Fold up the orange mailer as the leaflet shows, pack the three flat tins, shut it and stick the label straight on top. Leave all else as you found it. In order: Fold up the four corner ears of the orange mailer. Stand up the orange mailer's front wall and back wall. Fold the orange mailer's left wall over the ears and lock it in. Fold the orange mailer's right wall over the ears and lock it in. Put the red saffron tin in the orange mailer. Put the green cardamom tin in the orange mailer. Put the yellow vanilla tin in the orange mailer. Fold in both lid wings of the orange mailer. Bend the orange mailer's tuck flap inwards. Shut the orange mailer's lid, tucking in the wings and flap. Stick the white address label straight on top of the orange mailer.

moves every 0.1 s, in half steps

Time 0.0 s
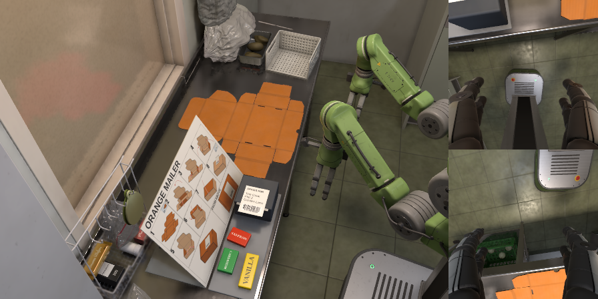C549 R608777537500600500457500410126t518426647i518574647m482574647r482426647e652738478 L567768451500600500543500590126t518574647i518426647m482426647r482574647e608733392

R501498498 L501498498
B500497501
B501490503
B503480506
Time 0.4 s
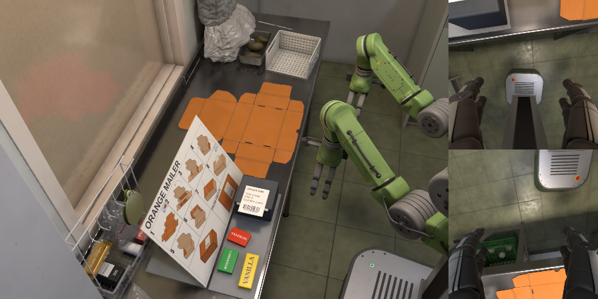C549 R607776538500600500458500409126t518426647i518574647m482574647r482426647e652737480 L567768452500600500542500591126t518574647i518426647m482426647r482574647e609733393

B504470508
B505461511
B506454513
B507448515
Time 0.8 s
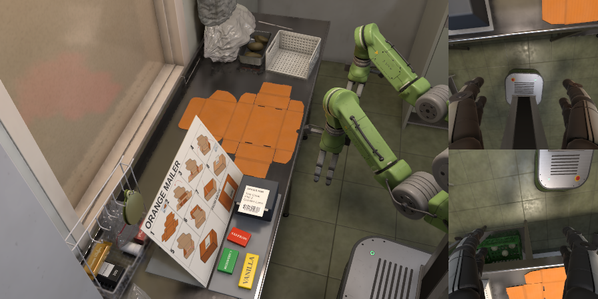C549 R609777554500600500461500408126t518426647i518574647m482574647r482426647e654737495 L572768467500600500539500592126t518574647i518426647m482426647r482574647e614733407

B507444517
B508441518
L503500499 B508439518
B508440517
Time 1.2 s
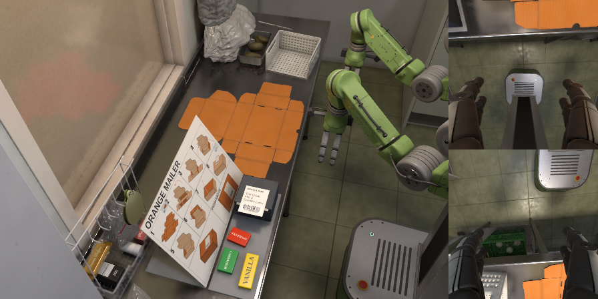C549 R609776576500600500466500406126t518426647i518574647m482574647r482426647e658737518 L577768486500600500534500594126t518574647i518426647m482426647r482574647e622733429

B507442517
B507447515
B506452514
B505459512
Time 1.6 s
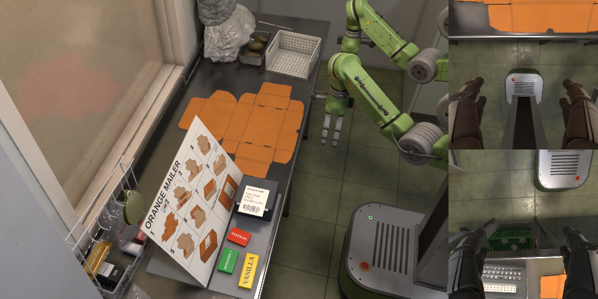C549 R608777595500600500470500405126t518426647i518574647m482574647r482426647e660737541 L580768505500600500530500595126t518574647i518426647m482426647r482574647e628733449

B504467510
B503477507
B501487504
hold
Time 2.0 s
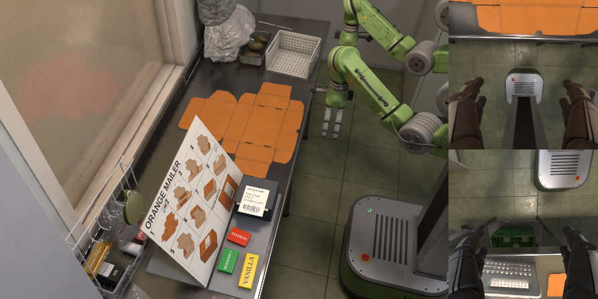C549 R608777603500600499472500404126t518426647i518574647m482574647r482426647e661737551 L581768512500600499528500596126t518574647i518426647m482426647r482574647e631733459

hold
hold
hold
hold
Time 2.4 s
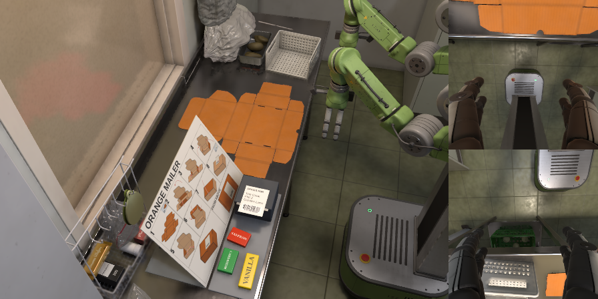C549 R608776602500600500472500404126t518426647i518574647m482574647r482426647e661737551 L581768510500600500528500596126t518574647i518426647m482426647r482574647e631733459

hold
R503492499e500492500 L503492499e500492500
R502476496e500480500 L502478496e500480500
R502466496e500470500 L502468496e500470500
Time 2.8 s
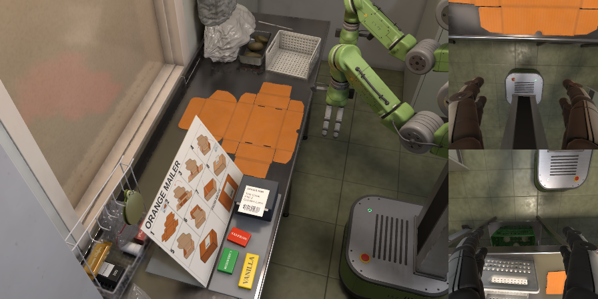C549 R608774602500600500472500404126t518426647i518574647m482574647r482426647e661735551 L581765511500600500528500596126t518574647i518426647m482426647r482574647e631731459

R502470496e500470500 L502470496e500472500
R501484498 L501482498
hold
hold
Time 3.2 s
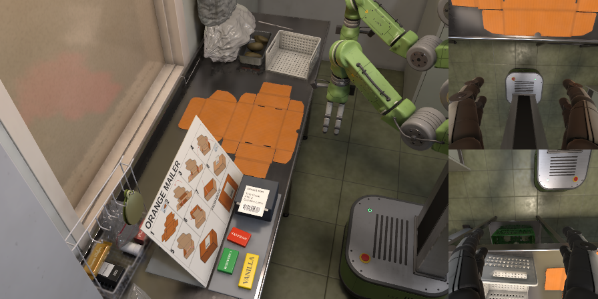C549 R608771602500600500472500404126t518426647i518574647m482574647r482426647e661732551 L581762511500600500528500596126t518574647i518426647m482426647r482574647e631727459

R503496499
L503500497
hold
R501498498 Lt500503499i500497499m500497499r500503499
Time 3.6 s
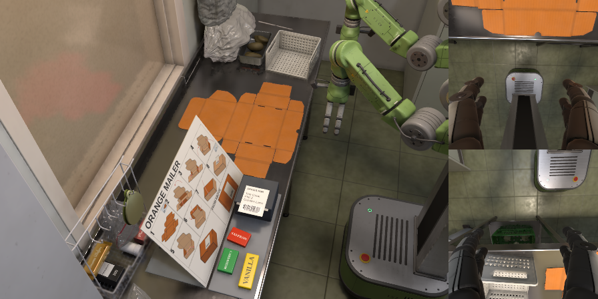C549 R608771602500600500472500404126t518426647i518574647m482574647r482426647e661731551 L581762511500600500528500596126t518574647i518426647m482426647r482574647e631727459

Lt500512493i500488494m500488494r500512494
Lt500521486i500479487m500479487r500521487
Lt500522483i500476484m500476484r500524484
Lt500517487i500482487m500482487r500518487
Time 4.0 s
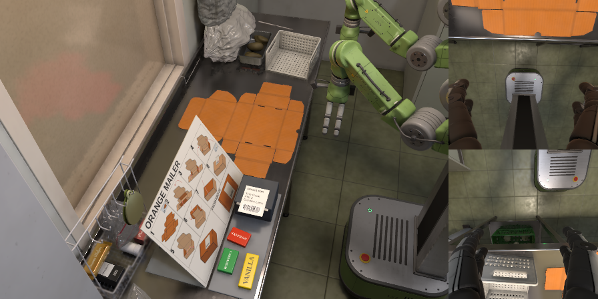C549 R608771602500600500472500404126t518426647i518574647m482574647r482426647e661731551 L581762511500600500528500596126t518594634i518408636m482408636r482592636e631727459

Lt500508493
hold
Lt500500499
hold
Rt500497498i500504498m500504498r500496498
Rt500488493i500512494m500512494r500488494
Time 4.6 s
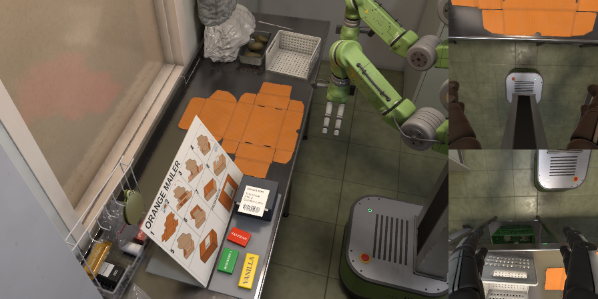C549 R608771602500600500472500404126t518426646i518574646m482574646r482426646e661731551 L581762511500600500528500596126t518601627i518398629m482398629r482602629e631727459

Rt500479486i500522487m500522487r500478487
Rt500477483i500524484m500524484r500476484
Rt500484487i500518487m500518487r500482487
hold
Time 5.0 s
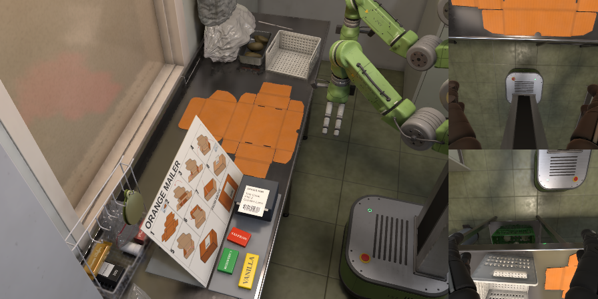C549 R608771602500600500472500404126t518403631i518596634m482596634r482404634e661731551 L581762511500600500528500596126t518601627i518398629m482398629r482602629e631727459

hold
hold
R459500490516476498500t500502501i500498501m500498501r500502501 L451504497491512522500t500498501i500502501m500502501r500498501
R416500483533452494500t500505504i500494503m500494503r500506503 L399510498485524543500t500495504i500506504m500506504r500494504
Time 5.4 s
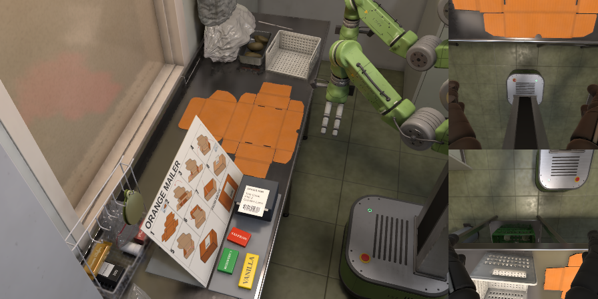C549 R605771602501600504478504403126t518399627i518602629m482602629r482398629e660732551 L578763511494600497531504595126t518601627i518399629m482399629r482601629e630728460

R392496480539444494500i500494504m500494504r500506504 L374504501481530551500
R388490483539444499500t500502502i500499501m500499501r500501501 L374492503483530552500i500504503m500504503r500496503
R386480484542444504500t500505504i500492505m500492505r500508505 L375476505483530552500t500490506i500515509m500515509r500485509
R388472484545444507500t500502502i500498501m500498501r500502501 L381464506485530552500t500498501i500503502m500503502r500497502
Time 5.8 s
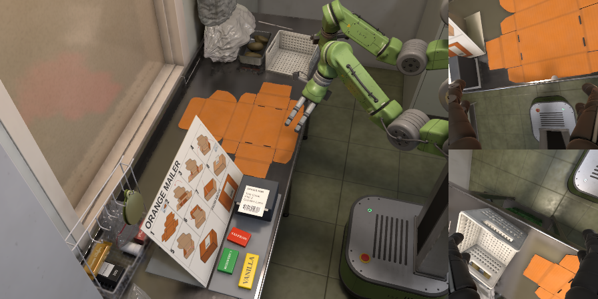C549 R581769599496595532518532407126t518404631i518596633m482596633r482404633e650735550 L550762512459591490545529584126t518594632i518407635m482407635r482593635e624735466

R388462484546446510500t500504503i500494504m500494504r500506504 L386454505483532552500t500492505i500512507m500512507r500488507
R387456486545448512500t500499500i500503498m500503498r500497498 L387446506481532551500t500503499i500495496m500495496r500505496
R388448489544448514500t500499499 L389438507478532549500t500503499i500494496m500494496r500506496
R390442490547448513500t500499499 L394430506475534550500
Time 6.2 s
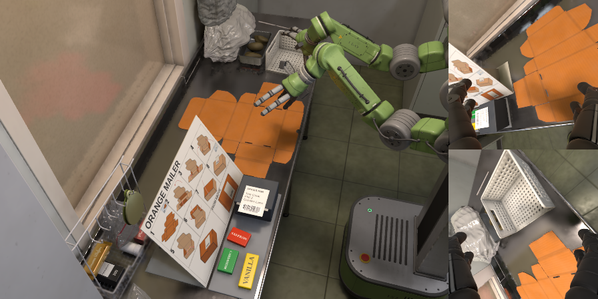C549 R556760598473579555546560435126t518406633i518593634m482593634r482407634e643738547 L525751513429570492547557568126t518592634i518409636m482409636r482591636e620738469

R395434492549450513500 L401422505473532551500
R402426492550452514500e481498492 L410412502467530554500i500499499m500499499r500501499
R410416493553456513500 L421402502463526554500
R419408493557462513500 L431394500461522558500
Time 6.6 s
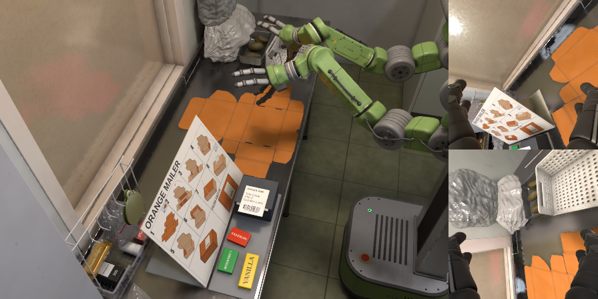C549 R534744597448554566556580479126t518406632i518595633m482595633r482405633e639738546 L504732515408538497533585542126t518594633i518405633m482406633r482595633e616738470

R426402491561466514500 L441390497459520559500
R433396490563468515500 L450388497457516558500
R441392491564470513500 L459388494456514555500
R450390490566474514500 L469390492456512555500
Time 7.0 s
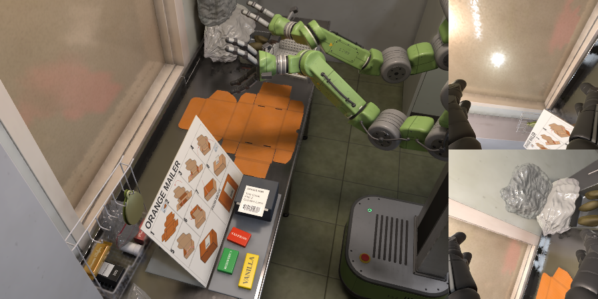C549 R518722595429519568549583528126t518406632i518595633m482595633r482405633e635738545 L493708515400499503499599511126t518594633i518405633m482405633r482595633e612739470

R458392492566476514500 L479394489455510557500
R467394491568478515500 L484398487453508557500
R474400489568478513500 L491410485452508554500
R480410490567478510500 L495422485449508551500
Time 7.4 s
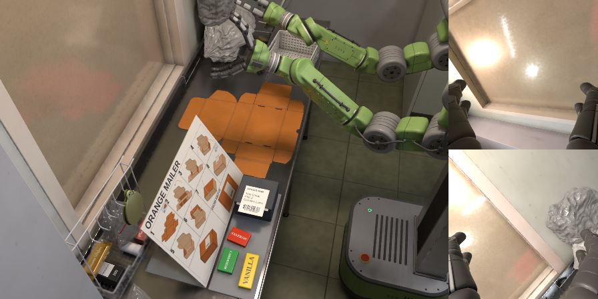C549 R510701593420486558536566566126t518405632i518595633m482595633r482405633e632738547 L489688513407467513465592483126t518594633i518405633m482405633r482595633e607739467

R484428491568478504500 L493452486444508542500
R486450492564476496500 L487478488441510532500
R487486495553478487500 L484510491445510519500
R492512499542482482500 L483530493450506506500
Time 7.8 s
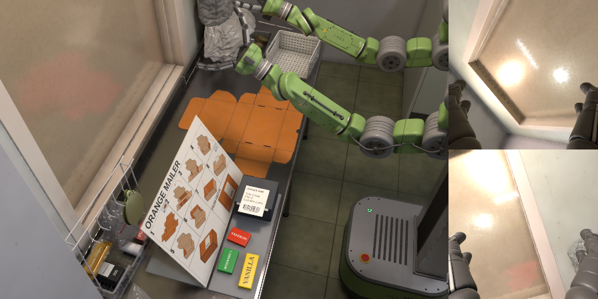C549 R505689590411466529522524595126t518405632i518595633m482595633r482405633e634729552 L486681512421453539439563451126t518594633i518405633m482405633r482595633e603737462

R492528499535486478500 L484542496453504498500
R492540499531488472500 L486548497457504493500
R490554498527488466500 L486558497457504489500
R490564498524490462500e497488512 L486562498457504489500
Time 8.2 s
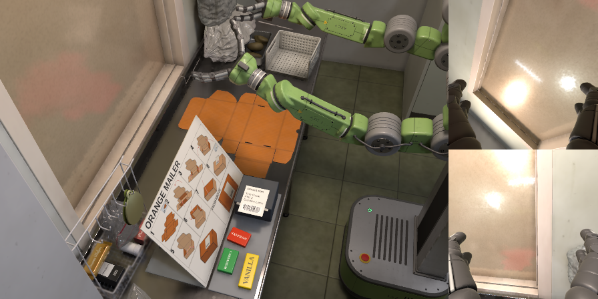C549 R503697590403479513514497599126t518405632i518595633m482595633r482405633e636713554 L482692512421472554439546435126t518594633i518405633m482405633r482595633e604729457

R493580497526490457500 L488576497449504488500
R500598496532490448500e496496509 L493594495440506484500
R512610492534488443500 L503608493433508484500
R521612491537488442500e494514504 L512608492433510484500e498464495
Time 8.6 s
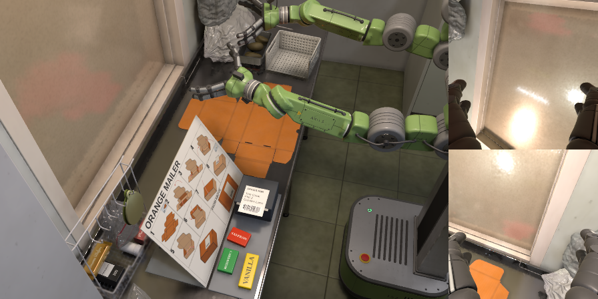C549 R502718588401513505501472596126t518405632i518595633m482595633r482405633e636712556 L480713511422504562440521423126t518594633i518405633m482405633r482595633e604723455

R529608488537484442500e491528505 L521608491433514484500e496474498
R537606489537482442500 L528604490433516484500e493488501
R547596485535478445500 L536600486433520484500
R556592480533472444500 L547594485436526483500
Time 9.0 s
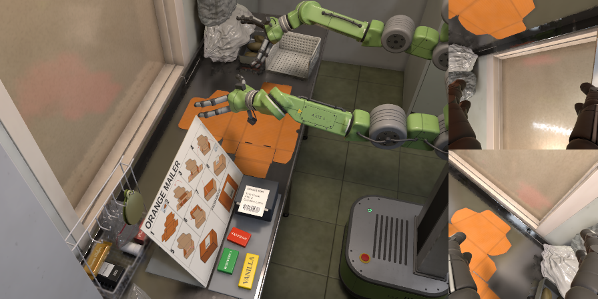C549 R510742585414551501473453584126t518405632i518595633m482595633r482405633e635714556 L486737509432543559431490428126t518594633i518405633m482405633r482595633e604719455

R566586477531468446500 L559588483440532482500e494502504
R573576476529466445500 L564580481442536483500
R580570472527466444500 L568574480443540481500
R583562471525466443500 L575568481445542482500
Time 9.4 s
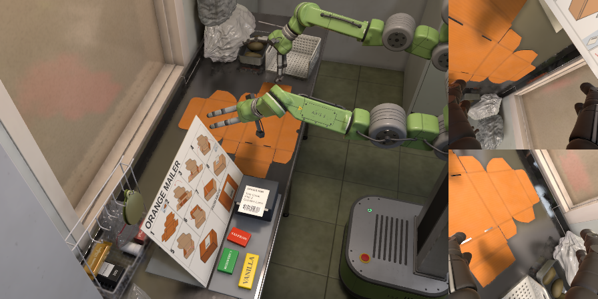C549 R525760580441581498436455563126t518405632i518595633m482595633r482405633e635712555 L499756504453574549414474456126t518594633i518405633m482405633r482595633e604719456

R587552471524466445500 L579560480446542480500e497498514
R590542470525464443500e492496493 L581552481446542480500e497502518
R582534473525466443500 L578540482446542480500
R571534479526470446500 L578534484446542480500
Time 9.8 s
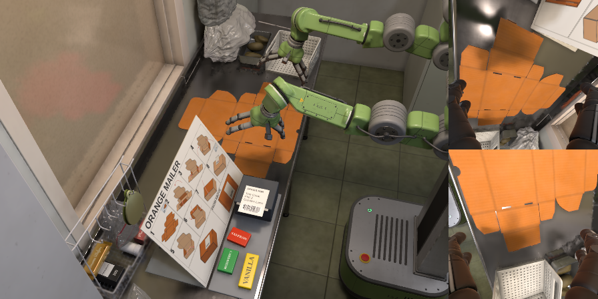C549 R545771575478597505410477537126t518405632i518595633m482595633r482405633e633710552 L517768499475594525403476495126t518594633i518405633m482405633r482595633e605719459

R533546505523480455500 L568526487447542483500
R486566533514494467500 L555524486446540484500
R458580550508502475500e438510516 L515542484457526485500e468510537
R452582554509502478500 L466564484469510485500
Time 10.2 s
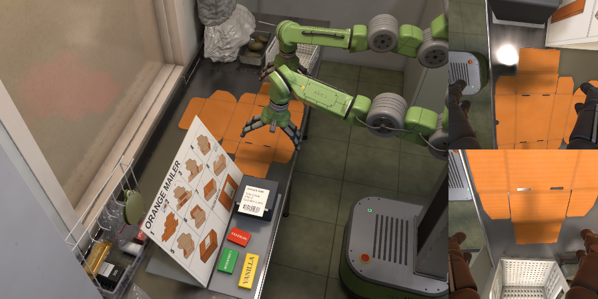C549 R546783581503599516404499528126t518405632i518595633m482595633r482405633e619712553 L527775494489599493404491527126t518594633i518405633m482405633r482595633e603718465

R465558538507502483500 L458556487483502489500
R483522515 L479524494
hold
hold
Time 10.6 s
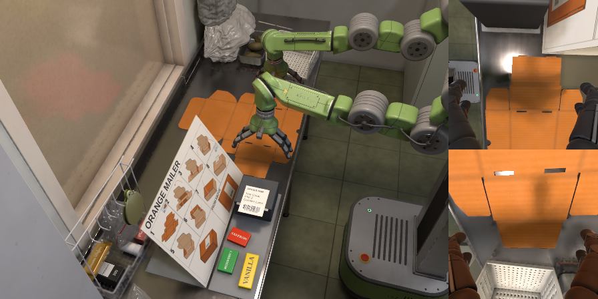C549 R541792586512598519404506529126t518405632i518595633m482595633r482405633e608712556 L520783492494599486404499528126t518594633i518405633m482405633r482595633e595719468

L509496499
hold
R496502500
hold
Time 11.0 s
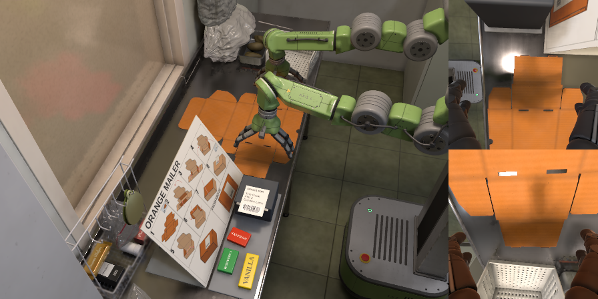C549 R542791586511598519404505529126t518405632i518595633m482595633r482405633e608712556 L521782492494599486404498528126t518594633i518405633m482405633r482595633e595719468

hold
R503496497
hold
hold
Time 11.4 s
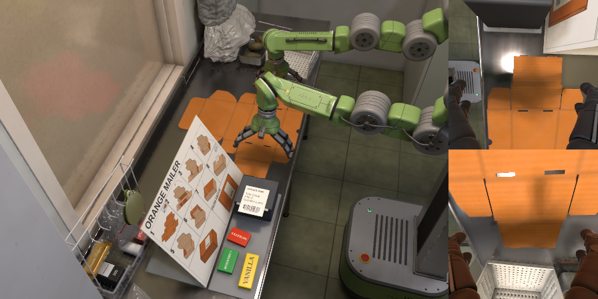C549 R541791586511598519404505529126t518405632i518595633m482595633r482405633e608712556 L521783492494599486404498528126t518594633i518405633m482405633r482595633e596719468

Re493500501 L472534489491498494500e455506516
Re493500501 L447564481485498490500e418500527
L457548485489498491500
L483516493
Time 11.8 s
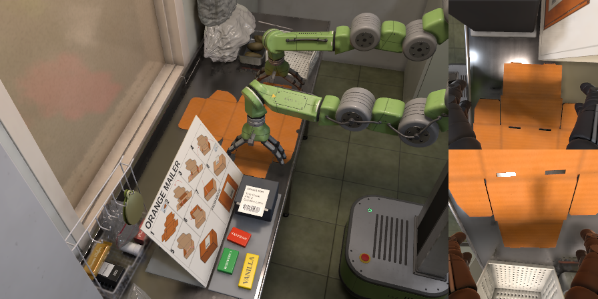C549 R541791586511598519404505529126t518405632i518595633m482595633r482405633e608712556 L514791490500598479404506527126t518594633i518405633m482405633r482595633e584718472

hold
hold
hold
hold
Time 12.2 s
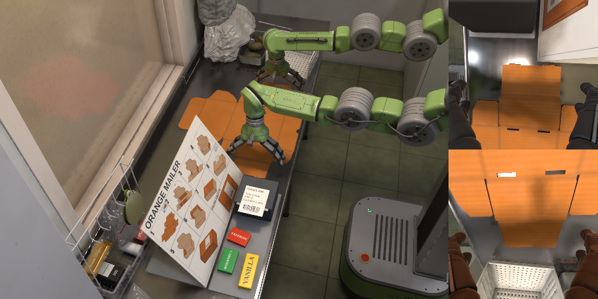C549 R542791586510598519404505529126t518405632i518595633m482595633r482405633e608712556 L514791489499598479404505527126t518594633i518405633m482405633r482595633e585718472

R503500499 L501500498
R504498500
hold
L505496498
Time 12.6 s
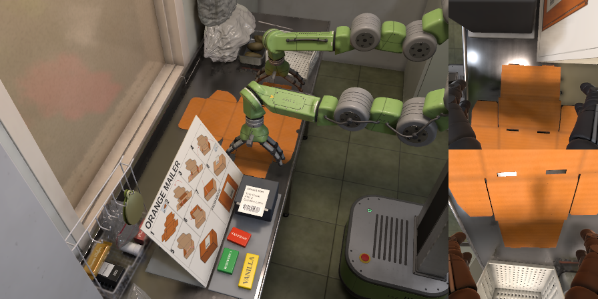C549 R542791586511598519404505529126t518405632i518595633m482595633r482405633e609712556 L514792489500598479404505527126t518594633i518405633m482405633r482595633e585718472

hold
hold
R505524498e495502502 L505526498e500524500
R508548497 L508548497e500536500
